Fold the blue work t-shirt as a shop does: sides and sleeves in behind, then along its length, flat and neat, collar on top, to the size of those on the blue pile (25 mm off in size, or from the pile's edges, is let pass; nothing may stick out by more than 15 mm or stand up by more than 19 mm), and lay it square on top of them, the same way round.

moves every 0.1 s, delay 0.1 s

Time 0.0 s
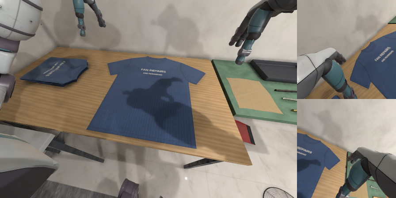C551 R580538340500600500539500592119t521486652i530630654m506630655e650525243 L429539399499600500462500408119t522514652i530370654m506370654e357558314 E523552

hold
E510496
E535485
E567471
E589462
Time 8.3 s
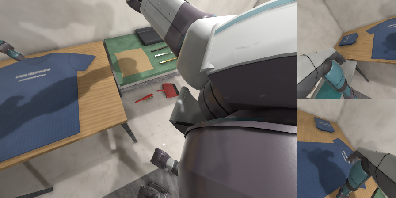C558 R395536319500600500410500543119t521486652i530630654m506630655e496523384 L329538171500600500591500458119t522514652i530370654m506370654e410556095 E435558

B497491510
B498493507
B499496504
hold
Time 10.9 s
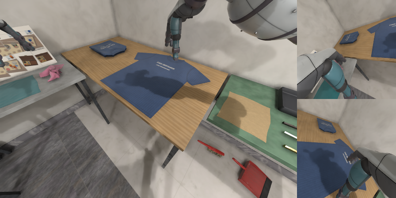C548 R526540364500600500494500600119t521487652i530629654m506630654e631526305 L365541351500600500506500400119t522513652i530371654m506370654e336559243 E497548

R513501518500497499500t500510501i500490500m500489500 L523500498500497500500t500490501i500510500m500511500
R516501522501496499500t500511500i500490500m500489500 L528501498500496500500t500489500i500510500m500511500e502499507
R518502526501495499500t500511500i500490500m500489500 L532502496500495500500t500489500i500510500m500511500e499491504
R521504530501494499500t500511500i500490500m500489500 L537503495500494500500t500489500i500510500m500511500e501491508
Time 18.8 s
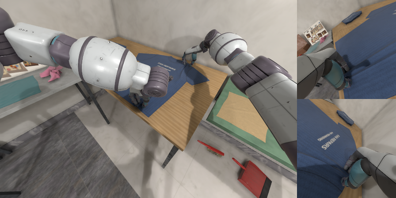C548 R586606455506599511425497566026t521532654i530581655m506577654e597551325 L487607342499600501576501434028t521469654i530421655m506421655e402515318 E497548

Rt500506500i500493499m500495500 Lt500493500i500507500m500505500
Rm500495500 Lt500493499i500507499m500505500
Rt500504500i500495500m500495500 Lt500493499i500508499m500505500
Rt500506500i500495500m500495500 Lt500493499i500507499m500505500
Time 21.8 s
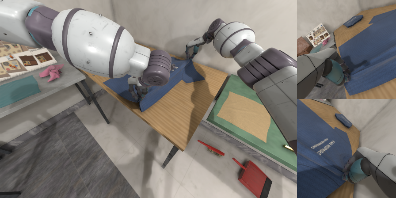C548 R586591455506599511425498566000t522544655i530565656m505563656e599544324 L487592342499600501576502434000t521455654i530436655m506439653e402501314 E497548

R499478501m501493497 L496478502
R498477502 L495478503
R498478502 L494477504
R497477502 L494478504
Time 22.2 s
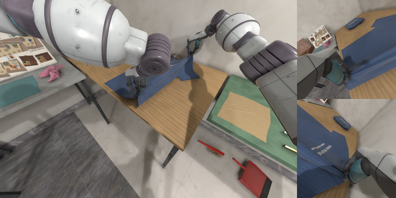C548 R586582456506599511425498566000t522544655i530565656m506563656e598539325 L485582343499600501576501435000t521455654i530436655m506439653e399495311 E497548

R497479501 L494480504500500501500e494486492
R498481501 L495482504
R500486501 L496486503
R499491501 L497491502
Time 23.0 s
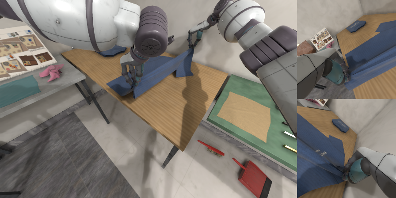C548 R585570456506599511425498566000t522544655i530565656m506563656e594531327 L482571346498600501576502435000t521455654i530436655m506439653e395489307 E497548

hold
hold
hold
hold
R500500500
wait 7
R500497500500502500500 L499497500501502500500
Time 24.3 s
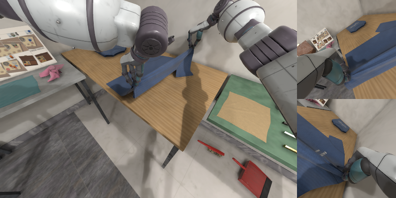C548 R585570456506599511425498566000t522544655i530565656m506563656e594531327 L482571346498600501576502435000t521455654i530436655m506439653e395489307 E497548

R500494499501503500500 L498493500501504501500
R500490498501503501500 L496490500501503501500
R500488497502502502500 L495488500501502501500
R499485496502501502500 L494486501502501502500
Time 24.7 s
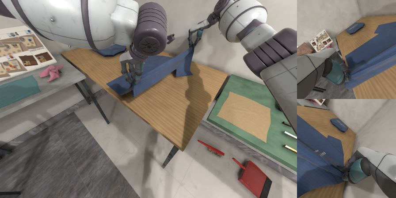C548 R584568456506599511427497568000t522544655i530565656m506563656e598532325 L481568346497600502573504432000t521455654i530436655m506439653e394488306 E497548

R500484496502501502500t501521493 L494484502502501502500
R500481495502501503500t501520494e516497492 L493482502502502503500e497487492
R500479494503501503500t501522493i499486495m500492496e519497491 L491479502503502503500e495485490
R501476493503502503500t501521493i499487495e519498490 L490476502503503503500e493486488
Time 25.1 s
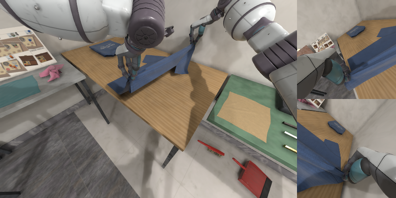C548 R584561454503599514429493570000t522544655i530565656m506563656e604532322 L478562347494600505571508430000t521455654i530436655m506439653e392484303 E497548

R500475492503502504500t501519494i499488495m500493496e519499490 L489474503503503503500e491486487
R499473491504502504500t501522493i500486495m501492496 L488473503504503504500
R500472491504503504500t501521493m501493496 L488472503504503504500
R500473489503503504500t501519494i500487496 L487473503503504504500
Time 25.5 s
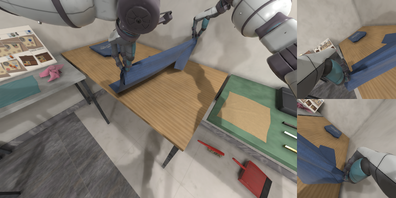C548 R584550451499598519431485571000t522545655i530566656m505562656e613531318 L473551349490599511568515428000t521455654i530436655m506439653e388478297 E497548

R500473489503503503500t501523493i498486495m501492496 L486472504504504503500
R499473489504503503500t501521493i498487495m501493496 L486473503504504503500e488489483
R499473488504503503500t501520494i499488496 L486474503504504503500e488488482
R500474487503503503500 L487474503504504503500
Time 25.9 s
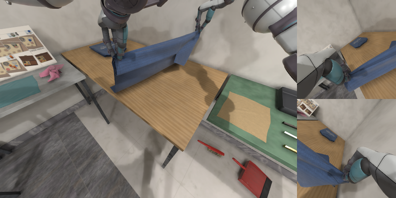C548 R583538447496597525436478574000t522544655i530564655m506563656e621531313 L467539350486598517563522425000t521455654i530436655m506439653e383474290 E497548

R500474487503503503500t502524492i499487495m500492496 L486474503503504503500
R500475486503504503500t501522493i499488495m500493496e516495488 L486474504503504503500
R499475486503504503500e517494487 L486475504504504503500e483509492
R499475485504504503500i499487495 L486476503504504502500e481513492
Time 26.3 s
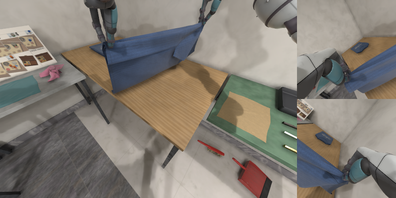C548 R583526441493595530441472576000t521544655i530565656m505563656e628529308 L461527352483596522557528423000t522455654i530436655m506439653e377471283 E497548

R499476485504504503500t501520494i499488496m501493497 L485477505503505502500e481514492
R499476484503504502500t502523492i499486495m501492496 L485476505504505502500e482514492
R499475483503504502500t502526491i499484494m501491496 L484477504504505502500e483510489
R498476482503504502500t502529490i498483493m501490495 L484477503503505502500e484508488
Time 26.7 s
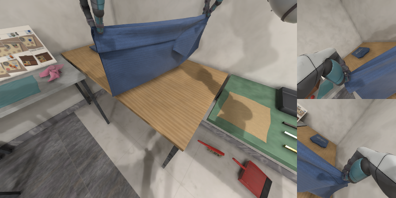C548 R583515435492593536447466578000t522545655i531564655m506563656e634527302 L455516354482594529550534420000t522455654i530436655m506439653e369477280 E497548

R499477481503504502500t503532488i498482492m501489494 L485476504503505502500e485513492
R498477481503504502500t503534486i498480491m501489494 L485477505504505502500e485514492
R497477481503505502500t503535485i497479490m501488493 L484478506504505502500e485515492
R496477479503505502500i493482492 L484477505504506502500e485516492
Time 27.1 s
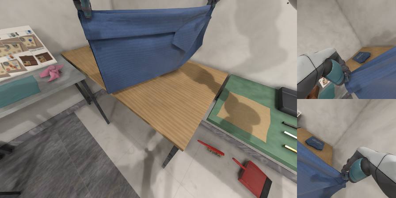C548 R582505427492591541453460579000t522547654i536561655m505560655e639525297 L448506356482592535543539419000t522455654i530436655m506439653e362482276 E497548

R497477478503505501500i496480491m502490495 L483478505504506502500e485514490
R497477478503505501500i498479490 L484477505504506501500e487514491
R497478477503505501500 L484478505503505501500e488516494
R496479477503505501500 L484479506503506501500
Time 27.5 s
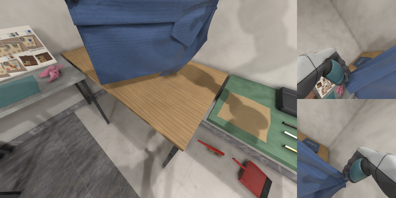C548 R580495417493589546461456580000t520548654i529563655m506561655e644522292 L441496359483590541535545418000t522454654i530436655m506439653e356488272 E497548

R495479477503505501500 L484480506503506501500e488513491
R495478475503506501500 L484479506504506501500e489515493
R494478474502506501500 L484479506504507501500e490513492
R494480474502506501500 L484480506503507501500e491513493
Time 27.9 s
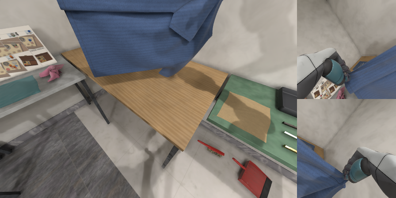C548 R578486407496586551468451581000t520548654i529563655m507561655e647520287 L434487362485587546527549417000t522454654i530436655m506439653e352494269 E497548

R494480474503506501500 L484480507503506501500e492515496
R493481474502506500500 L485482507503506501500e493512495
R493482475502506500500 L486482507503506500500
R493484476502505500500 L487483506503506500500
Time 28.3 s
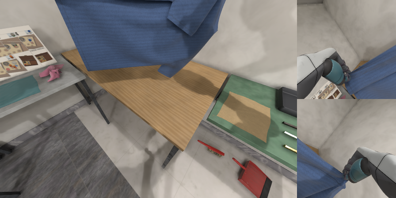C548 R576477396500584554477447582000t520547654i529563655m507561655e649516284 L428478365489585551518552417000t522454653i530436655m506439653e348500267 E497548

R494485478502505500500 L489485505503506500500
R494487481501505500500 L491487504503505500500
R494489483501504500500 L491489504502504500500
R495490485501503500500 L493492504501504500500
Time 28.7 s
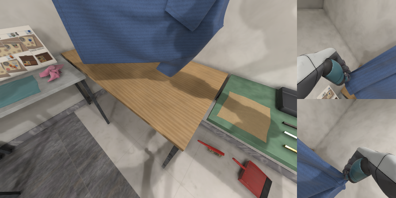C548 R573470386504582557483445582000t520547654i529563655m507562655e649513284 L423471368493583555511555417000t522454653i530436655m506439653e346502264 E497548

R496492487501503500500t504527489i500482492m500491495e500493498 L495493504501503500500
R497494490t503520493i500487495m500493496e500493498 L495494503501502500500
R498495493500502500500t502518494i500489496m500494497 L496495502501502500500
R499497496500501500500
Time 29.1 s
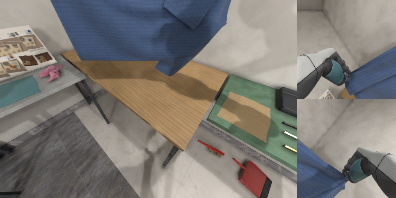C548 R571467381506581558487443581000t521547654i530563655m506561655e649511283 L420468369496583556507556418000t522454653i530436655m506439653e345502263 E497548

hold
hold
hold
hold
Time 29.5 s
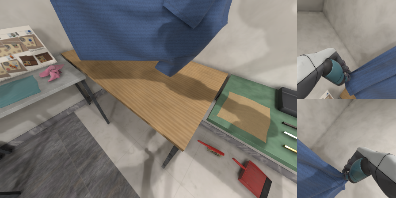C548 R571467380506581558488443581000t521547654i530563655m506561655e649510283 L420468370496582557506557418000t522454653i530436655m506439653e345503262 E497548

hold
hold
R500500500
E501495
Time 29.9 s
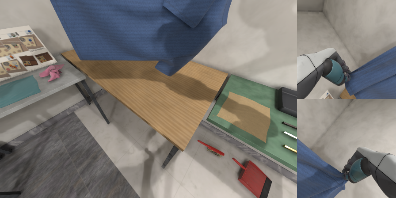C548 R571466380506581558488443581000t521547654i530563655m506561655e649510283 L420468370496582557506557418000t522454653i530436655m506439653e345503262 E497548

E504474
E508447
E511427
E511428
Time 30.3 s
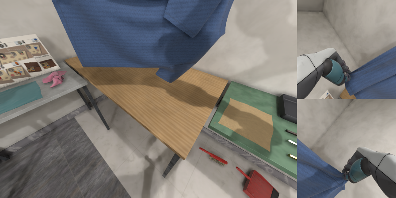C543 R573468377507581558489443581000t521547654i530563655m506561655e649512280 L422470369497582557505557418000t522454653i530436655m506439653e345504263 E498543

E507450
hold
hold
hold
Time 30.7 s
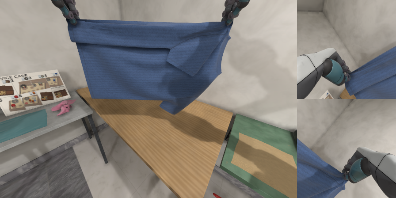C528 R578474372509581557492443582000t521547654i530563655m506561655e651518272 L427475369499582557502557418000t522454653i530436655m506439653e346510266 E500529

hold
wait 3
B500501499
B501503498
B502505496
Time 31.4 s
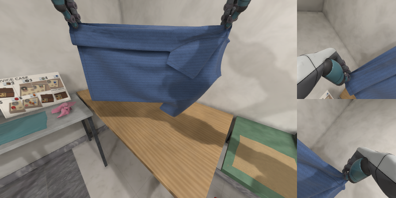C528 R578474372509581557492443582000t521547654i530563655m506561655e651518272 L427475369499582557502557418000t522454653i530436655m506439653e346510266 E500528

L499500500 B502508494
B503511493
B504513491
B505515489
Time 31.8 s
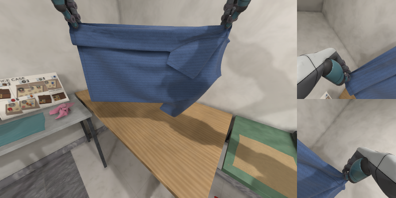C528 R578474372509581557492443582000t521547654i530563655m506561655e651518272 L427475369499582557502557418000t522454653i530436655m506439653e347510265 E500528

B505517488
B505518486
B506520485
B507523483
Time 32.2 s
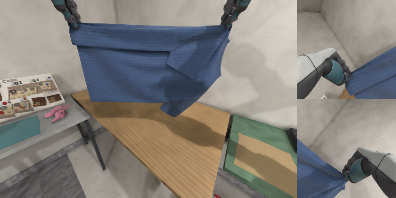C528 R578474372509581557492443582000t521547654i530563655m506561655e652518272 L427475369499582557502557418000t522454653i530436655m506439653e347510264 E500528

B508525482
B508527481
B509528480
B509530478
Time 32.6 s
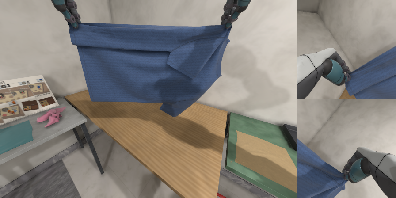C528 R578474372509581557492443582000t521547654i530563655m506561655e652518272 L427475369499582557502557418000t522454653i530436655m506439653e347510264 E500528

B510531477
B510533476
B511534475
B511535474
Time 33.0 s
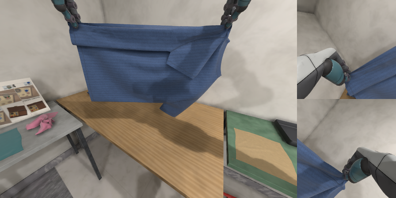C528 R578474372509581557492443582000t521547654i530564655m506561655e652518273 L427475369499582557502557418000t522454653i530436655m506439653e347510264 E500528

B511536473
B512537473
B512538472
B512538472
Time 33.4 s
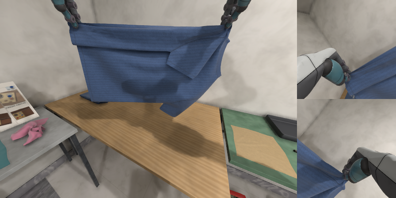C528 R578474372509581558492443582000t521547654i530564655m506561655e652518273 L427475369499582557502557418000t522454653i530436655m506439653e348510264 E500528

B512539471
B513540471
B513540471
B513540471
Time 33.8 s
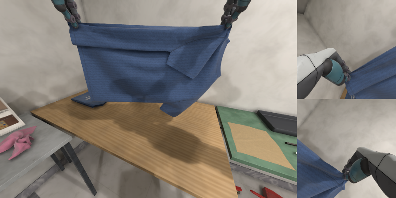C528 R578474372509581558492443582000t521547654i530564655m506561655e652518273 L427475369499582557502557418000t522454653i530436655m506439653e348510264 E500528

B513540471
B513540471
B512539471
B512539471
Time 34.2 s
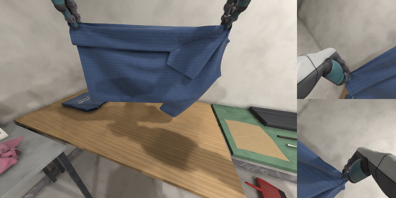C528 R578474372509581558492443582000t521547654i530564655m506561655e652518273 L427475369499582557502557418000t522454653i530436655m506439653e348510263 E500528

B512539471
B512538472
B512537473
B512536474
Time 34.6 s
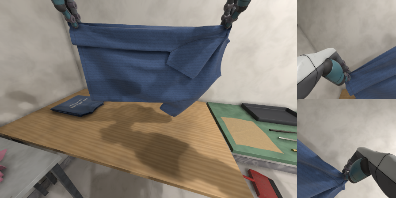C528 R578474372509581558492443582000t521547654i530564655m506561655e652518273 L427475369499582557502557418000t523454653i530436655m506440653e348510264 E500528

B511535474
B511534475
B510533476
B510532477
